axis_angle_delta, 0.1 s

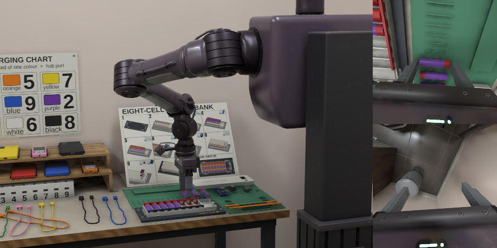R 559 -332 174, 0 0 -100, 90 44 0, 110. L 464 220 27, 0 0 -100, 100 -1 0, 68. Base. Camera -1245 680 576, 95 -26 -18, -27 -96 -1

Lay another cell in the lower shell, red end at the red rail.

left position: 0.0 0.0 0.0; rotation: 0.05 -0.85 -0.52 0.1; gripper: 5.3
base: 0.0 0.0 0.0
